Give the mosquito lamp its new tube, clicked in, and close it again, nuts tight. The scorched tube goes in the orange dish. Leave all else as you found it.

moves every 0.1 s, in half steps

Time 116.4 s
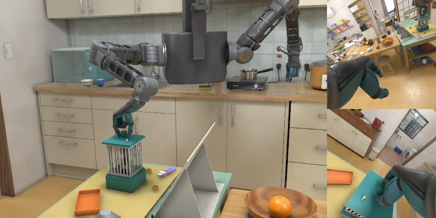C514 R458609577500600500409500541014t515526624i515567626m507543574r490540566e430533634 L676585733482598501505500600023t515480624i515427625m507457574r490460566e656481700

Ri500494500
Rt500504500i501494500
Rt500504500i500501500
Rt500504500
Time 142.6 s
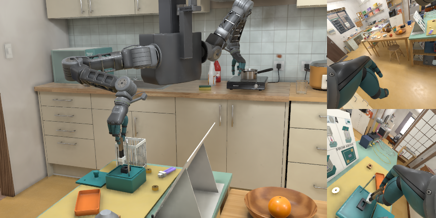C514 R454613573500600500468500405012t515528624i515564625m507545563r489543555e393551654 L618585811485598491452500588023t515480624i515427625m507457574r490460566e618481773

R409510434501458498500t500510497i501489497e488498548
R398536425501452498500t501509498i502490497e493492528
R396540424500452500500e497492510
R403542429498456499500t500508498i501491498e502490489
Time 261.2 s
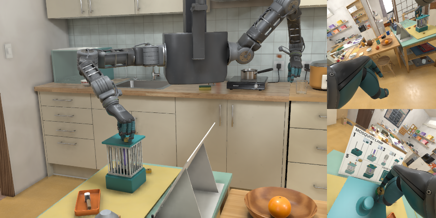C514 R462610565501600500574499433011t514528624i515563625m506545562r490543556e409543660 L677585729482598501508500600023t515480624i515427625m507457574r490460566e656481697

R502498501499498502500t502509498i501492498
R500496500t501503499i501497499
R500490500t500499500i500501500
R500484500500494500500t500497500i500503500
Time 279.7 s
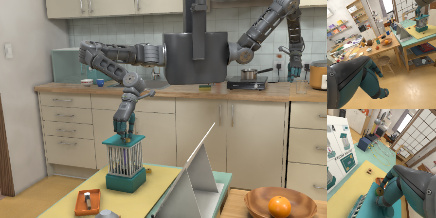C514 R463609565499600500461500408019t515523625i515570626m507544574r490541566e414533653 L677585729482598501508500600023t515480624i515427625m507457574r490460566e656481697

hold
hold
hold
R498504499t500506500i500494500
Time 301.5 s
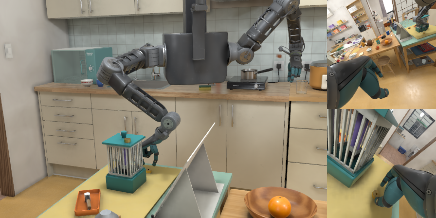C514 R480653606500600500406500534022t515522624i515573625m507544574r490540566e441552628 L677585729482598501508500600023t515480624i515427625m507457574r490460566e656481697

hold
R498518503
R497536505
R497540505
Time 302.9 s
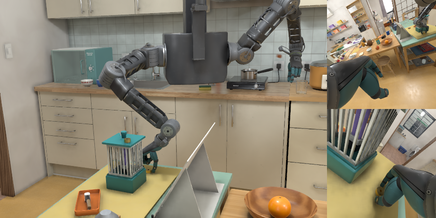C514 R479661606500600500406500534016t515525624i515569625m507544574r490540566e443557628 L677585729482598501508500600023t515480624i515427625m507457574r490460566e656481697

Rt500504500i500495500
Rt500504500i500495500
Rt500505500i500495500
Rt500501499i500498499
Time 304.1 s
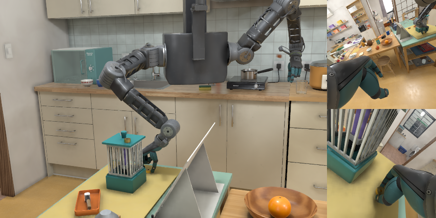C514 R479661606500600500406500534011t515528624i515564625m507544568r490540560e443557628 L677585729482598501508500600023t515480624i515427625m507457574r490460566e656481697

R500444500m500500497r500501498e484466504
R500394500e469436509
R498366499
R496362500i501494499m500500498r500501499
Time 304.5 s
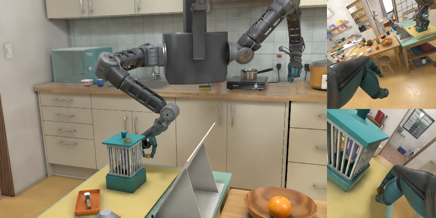C514 R479640606500600499406500534011t515528624i515564625m507544566r490541558e437547630 L677585729482598501508500600023t515480624i515427625m507457574r490460566e656481698

R497362498502494501500
R492366493502482501500
R473378482500450500500
R454396472500418500500e439442564
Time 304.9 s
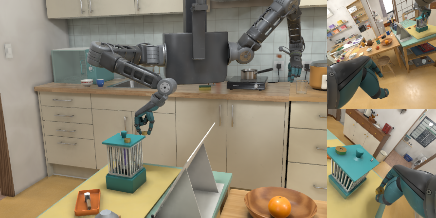C514 R476613604501600499401501510011t515529624i515565625m507544564r490542557e429534637 L678585729482598501508500600023t515480624i515427625m507457574r490460566e656481698

R441426465502396501500
R439452462502390501500
R443472464500390500500
R446480466500394500500
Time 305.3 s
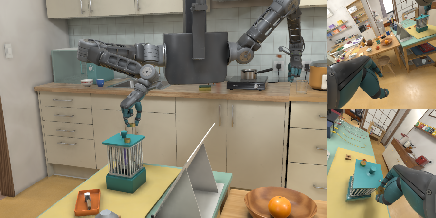C514 R464604597501600500422501438011t515529624i515565625m507544564r490542557e412531657 L677585729482598501508500600023t515480624i515427625m507457574r490460566e656481698

R448484467500400500500
R452486467498406499500
R457488470497418498500
R467490478497440498500
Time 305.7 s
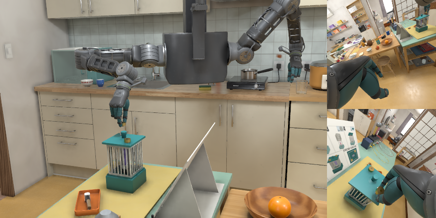C514 R455601591500600500473500404011t515529624i515565625m507544564r490542557e402542681 L677585729482598501508500600023t515480624i515427625m507457574r490460566e656481698

R479492485498464499500
R491496492498484499500
R497500498
hold
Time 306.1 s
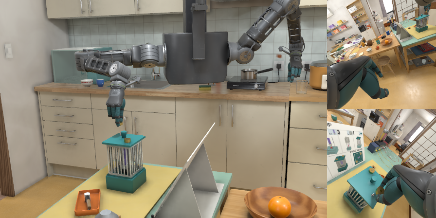C514 R453600589500600499483499401011t515529624i515565625m507544564r490542557e401545686 L677585729482598501508500600023t515480624i515427625m507457574r490460566e656481697

R500500500500500500500
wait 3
R504512498502500501500t500508498i501491498r500501500
R506524497t500509497i501490497r500501499
R506526497502500501500t501510497i502489497m500501499
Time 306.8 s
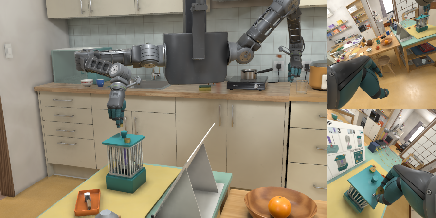C514 R453602589500600500484500401010t515529624i515564625m507544564r490543557e401544684 L677585729482598501508500600023t515480624i515427625m507457574r490460566e656481697

R503522499
R500514500
R498510499
hold
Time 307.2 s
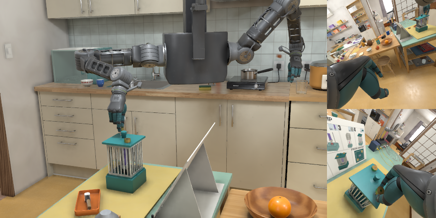C514 R454606589500600500483500401011t515529624i516564625m507545563r490543556e401544683 L677585729482598501508500600023t515480624i515427625m507457574r490460566e656481697

hold
hold
R500502500
R500504500
R500506500
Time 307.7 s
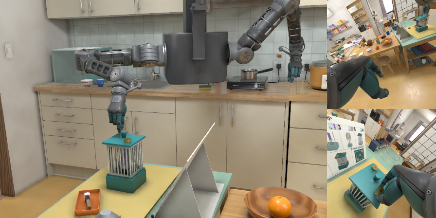C514 R454607589500600500483500401011t515529624i516564625m507545563r490543556e401544683 L677585729482598501508500600023t515480624i515427625m507457574r490460566e656481697

R500506500
R500506500
R500508500
R500508500
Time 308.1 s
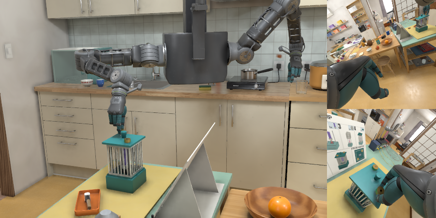C514 R454608589500600500483500401011t515529624i516564625m507545563r490543556e401544683 L677585729482598501508500600023t515480624i515427625m507457574r490460566e656481697

R500510500
R500508500
R500508500
hold
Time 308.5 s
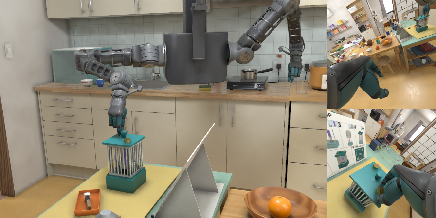C514 R454610589500600500483500401011t515529624i516564625m507545563r490543556e401544683 L677585729482598501508500600023t515480624i515427625m507457574r490460566e656481697

hold
hold
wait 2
R500502500500540500500t502513497i501488497r499500499
R502502501500580500500t502514497e516482433 Le500500500
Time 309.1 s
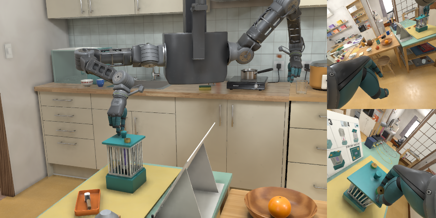C514 R453610589500600500466500406011t515529624i516564625m507545563r490543556e402543681 L677585729482598501508500600023t515480624i515427625m507457574r490460566e656481697

R503502499500604500500i501487496
R503504499500614500500
R502502501501620503500
R502502501501622503500e562474391
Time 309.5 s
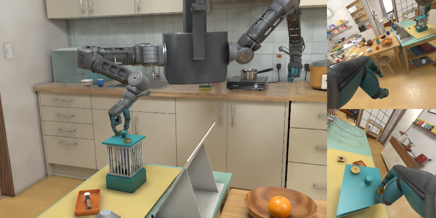C514 R453610589501600500409501459010t515529624i515564625m507545563r489543556e409539660 L677585729482598501508500600023t515480624i515427625m507457574r490460566e656481697

R502502501502622501500
R502502501502622501500
R504502500503622502500e552504436
R504502500503622502500e547492449
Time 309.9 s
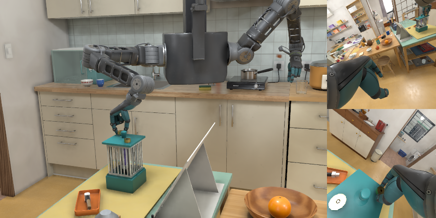C514 R453610589500600500410500543010t515530624i515564625m507545563r489543556e420537644 L677585729482598501508500600023t515480624i515427625m507457574r490460566e656481697

R503502499502622501500
R503502499500622500500
R503502499501622498500e507514492
R503502499501622498500
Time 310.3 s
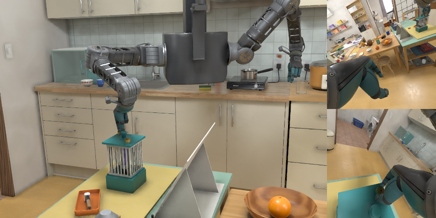C514 R453610589500600500473500596010t516530624i515565625m507545563r489543556e425538640 L677585729482598501508500600023t515480624i515427625m507457574r490460566e656481697

R503502499500624500500
R503502499500622500500
R503502499501622498500
R503502499501622498500
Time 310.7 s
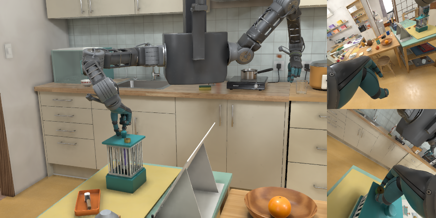C514 R453610589499600500556500583010t517529625i515564625m507545563r489543556e419541645 L677585729482598501508500600023t515480624i515427625m507457574r490460566e656481697

R502502501501622498500
R502502501498622499500
R500502500498622499500
R500502500498622499500
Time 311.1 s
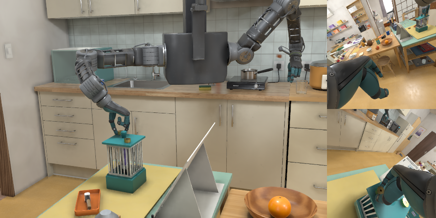C514 R453610589499600500599501511010t516529625i515564625m507545563r489543556e408543662 L677585729482598501508500600023t515480624i515427625m507457574r490460566e656481697

R500502500499616497500
R502502501498606499500
R502502501498590499500
R503500499498556499500
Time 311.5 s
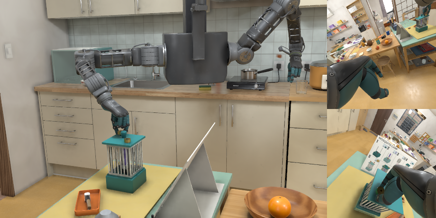C514 R453610589500600501583500444011t515529625i515564625m507545563r489543556e402544680 L677585729482598501508500600023t515480624i515427625m507457574r490460566e656481697

hold
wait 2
Rt501510498i502491498
R500496500t500503499i500497499
R500488500t500499500i500501500
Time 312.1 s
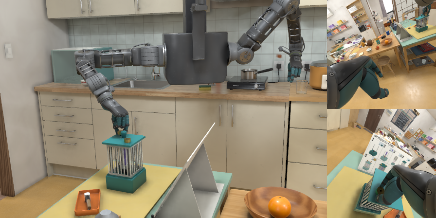C514 R453610589500600500581500441011t515528625i515564625m507545563r489543556e401545682 L677585729482598501508500600023t515480624i515427625m507457574r490460566e656481697

R500480500500494500500t500497500i500503500
R501480498500462500500t500495500i500505500m500500501r500500501
R499486497500426500500t500495500i500506500m500501503r500498505
R501490498498402499500t500497500i500503500m500498507r501497506e522488420
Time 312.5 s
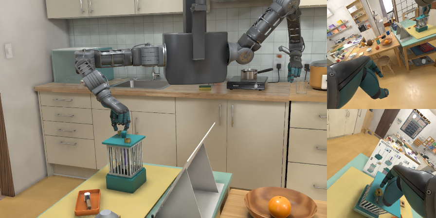C514 R453607589500600500593500463019t515523625i515569625m507545564r489542557e402544677 L677585729482598501508500600023t515480624i515427625m507457574r490460566e656481697

R501492498498388499500t500500499m499498508r501498507e533484405 Le503494502
R500496500500382500500m499499507r500500505e544488398
R501500498500378500500m500500502r500500504
R500500500500378500500m500500502
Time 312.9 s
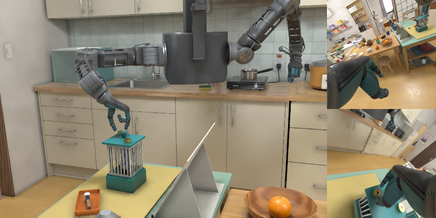C514 R453605588500600499590500543019t515523624i515570625m506543572r490540565e410542658 L677585729482598501508500600023t515480624i515427625m507457574r490460566e656481697

R502502501502378501500m500500502e559488416
R500502500501378503500
R498500499499378502500
R500502500499380502500
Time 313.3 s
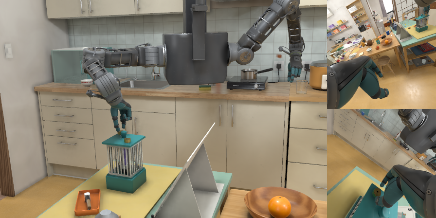C514 R454605588501600499526500597019t515523624i515570625m506543574r490540566e421540644 L677585729482598501508500600023t515480624i515427625m507457574r490460566e656481697

R500504500501380503500e532470470
R498502499501378503500
R498500499499378502500
R497504501499378502500
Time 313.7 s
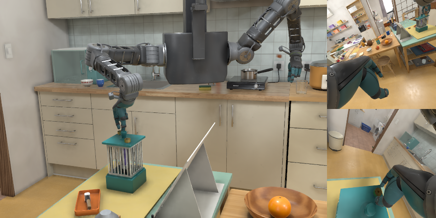C514 R454606588501600500443500583019t515523624i515570625m506543574r490540566e425536640 L678585729482598501508500600023t515480624i515427625m507457574r490460566e656481698

R497502501500378500500e479482524
R500500500500380500500
R500500500498380499500
R499502502498380499500
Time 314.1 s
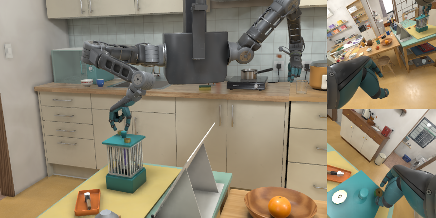C514 R454606588501600500401501510019t515523624i515570625m506543574r490540566e419533647 L678585729482598501508500600023t515480624i515427625m507457574r490460566e656481698

R499502502500380500500
R500502500500380500500
R498506499499378497500
R499510502499382497500
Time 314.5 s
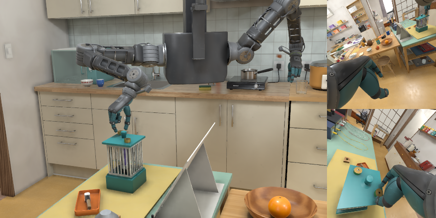C514 R454606588500600501428501431019t515523624i515570625m506543574r490540566e407537666 L678585729482598501508500600023t515480624i515427625m507457574r490460566e656481698

R497512501499388497500
R498510499498406499500
R497504498497446498500
hold
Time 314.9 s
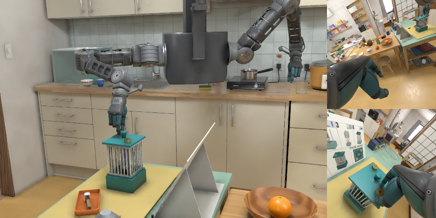C514 R454608588499600500483500401019t515523624i515570625m506543574r490540566e401544682 L677585729482598501508500600023t515480624i515427625m507457574r490460566e656481698

R498500499499498497500
hold
hold
hold
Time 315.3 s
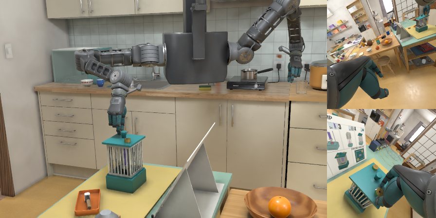C514 R453608588500600500484500401019t515523624i515570625m506543574r490540566e401544683 L677585729482598501508500600023t515480624i515427625m507457574r490460566e656481698

R500506500502500501500t500504500i499496500
R499510502
Ri500495500
R500502500t500498500i500495500
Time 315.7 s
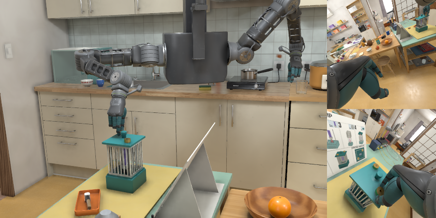C514 R453610589500600500484500401014t515526624i515567625m506543574r490540566e401544683 L678585729482598501508500600023t515480624i515427625m507457574r490460566e656481698

Ri501495500
R500500500500506500500t500502500i500497499
R502502501502542501500t501508499i501493498m500500498r500501498
R502502501502580501500t501506499i501495498m500500497r500500497
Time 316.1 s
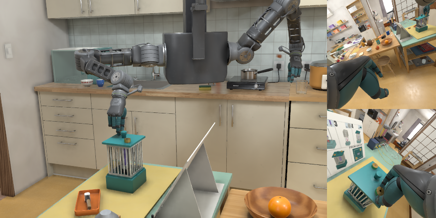C514 R453610589500600501473501404013t515526624i515564625m506543574r490540565e402543680 L677585729482598501508500600023t515480624i515427625m507457574r490460566e656481697

R503500499499606502500t501505499i501494498m500500497r500500497
R500500500499618502500t501505499i501493498m500500497r500500497
R500500500501622503500t502507499i501493498m500500497r500500497
R502500501501622503500t502508498i501491498m500500497r500500497e560478394
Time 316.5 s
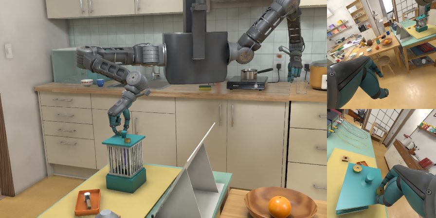C514 R453610588501600500413501451011t514527624i516563625m506544570r490540561e409539660 L677585729482598501508500600023t515480624i515427625m507457574r490460566e656481697

R502500501501622503500t502510498m500500497r500501497
R502498501501622503500t502510498i501490497m500500497r500501497
R502500501503622502500m500500497e550504439
R502500501503622502500t503512497i502488496m500500497r500501498e546488450
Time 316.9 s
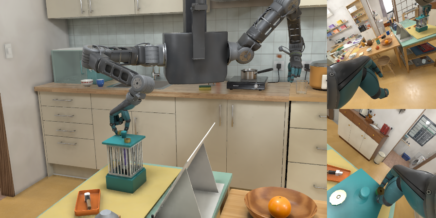C514 R453610589501600500406501535011t514528624i516563625m507544566r490541558e420538644 L677585729482598501508500600023t515480624i515427625m507457574r490460566e656480698

R502498501501622503500m500500497e535490465
R502498501501622503500m500501498r500501499
R502500501502622501500e507514492
R501500498500622500500
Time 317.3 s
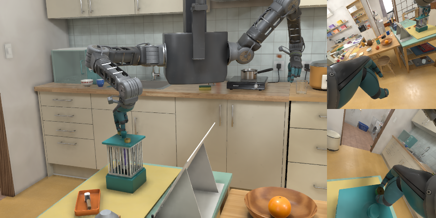C514 R453610589500600501466499594011t515528624i516563625m507545563r490543556e425538639 L677585729482598501508500600023t515480624i515427625m507457574r490460566e656481697

R500498500499620502500
R500500500500620500500
R500500500500622500500
R500498500500622500500
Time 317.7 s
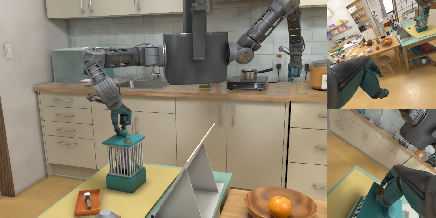C514 R453610589500600500550500587011t515528624i516563625m507545563r490543556e419541646 L677585729482598501508500600023t515480624i515427625m507457574r490460566e656481697

R500500500500620500500
R500500500500620500500
R500500500500622500500
R500500500499622502500
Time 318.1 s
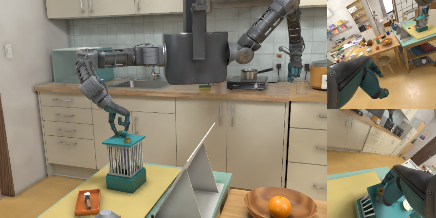C514 R454610589499600501598500518011t514528624i516563625m507545563r490543556e408543663 L677585729482598501508500600023t515480624i515427625m507457574r490460566e656481698

R499500502499614502500
R499500502497604501500t504511498i501488497
R500498500498586499500
R500498500498550499500
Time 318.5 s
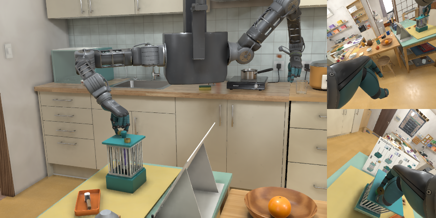C514 R453610589500600501585501447011t515528624i516564625m507545563r490543556e402544680 L678585729482598501508500600023t515480624i515427625m507457574r490460566e656481697

hold
Rt503510497
Rt502507498i500493498r500501499
Rt502504499i500495499r500500501
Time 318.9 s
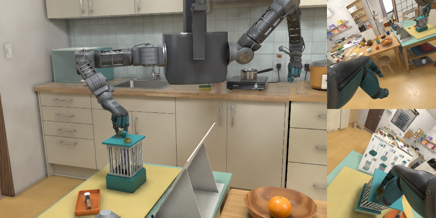C514 R454610589500600501581500441011t516528624i515563625m507545563r490543556e401544682 L677585729482598501508500600023t515480624i515427625m507457574r490460566e656481697

Ri500496499m500500501
Rt501502500i501498500r500500501
R499498502t499500500i501500500m500500499r500500499
R499492502t500498500i500502500m500500499
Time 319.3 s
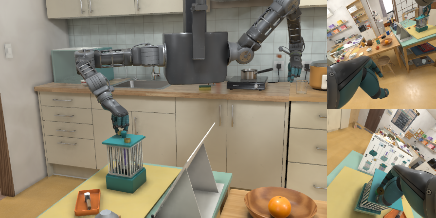C514 R453610589500600501581500441013t515527624i516565626m507545563r490543556e401544682 L678585729482598501508500600023t515480624i515427625m507457574r490460566e656481697

R500486500t500496500i500504500
R500484500500474500500t500496500
R500488500500436500500t500498500i500503500m500500502r500499502
R499490497500408500500m500499506r500499505e520486426 Le501500498
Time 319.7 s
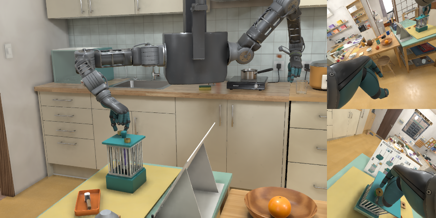C514 R453607589500600501594500466018t515523624i516569626m507544564r490542557e402544678 L677585729482598501508500600023t515480624i515427625m507457574r490460566e656481697

R502492497500392500500i500502500r500498506e532482407
R501492498499384497500m500500506r500498506
R501498498501378498500m500500506r500499505
R500502500501378498500
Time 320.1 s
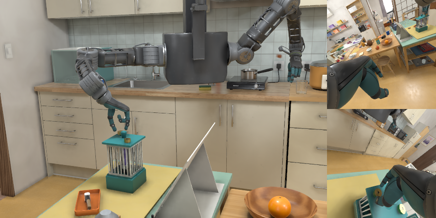C514 R453606589500600500588500547019t515523624i516571626m507544572r490540564e410541659 L677585729482598501508500600023t515480624i515427625m507457574r490460566e656481697

R503502499500378500500r500500502
R502502501502378501500e558492422
R500502500501378503500m500500501r500500501
R500502500499378502500
